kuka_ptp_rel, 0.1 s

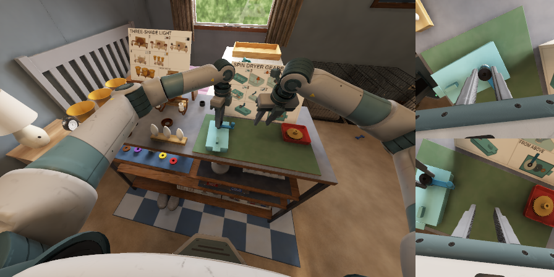R joints 79 39 -69 115 -110 98 63, 628 -170 144, 33 4 -94, 13 -99 0, 42. L joints 82 13 -79 78 -100 98 134, 674 20 78, 0 0 -100, 94 -34 0, 30. Torso joints 695. Base. Camera 135 9 561, 66 9 -75, 13 -99 0

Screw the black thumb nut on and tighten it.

L: PTP_REL {A1 0.29, A2 0.04, A3 -0.58, A4 -0.02, A5 0.36, A6 -0.44, A7 -11.32}
L: GRIP(0.0)
